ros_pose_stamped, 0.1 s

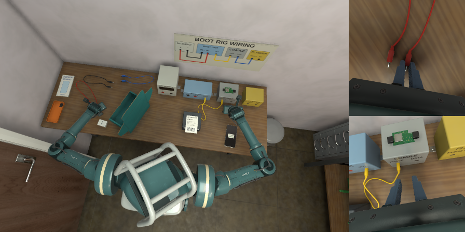R 551 -379 115, 54 2 -84, 5 -100 1, 25. L 457 489 15, 24 24 -94, 69 -72 -1, 10. Base. Camera 47 -77 1322, 31 3 -95, 12 -99 0
right_pose: {position: {x: 0.5509, y: -0.3789, z: 0.1147}, orientation: {x: -0.960, y: -0.026, z: -0.280, w: 0.005}}
right_gripper: {position: 0.0253}
left_pose: {position: {x: 0.4574, y: 0.4886, z: 0.0149}, orientation: {x: -0.914, y: -0.366, z: -0.161, w: 0.068}}
left_gripper: {position: 0.0103}
base: {forward: 0.0000, left: 0.0000, turn_left: 0.000}

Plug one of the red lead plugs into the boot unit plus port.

left_pose: {position: {x: 0.4574, y: 0.4886, z: 0.0169}, orientation: {x: -0.914, y: -0.366, z: -0.162, w: 0.068}}
left_gripper: {position: 0.0000}
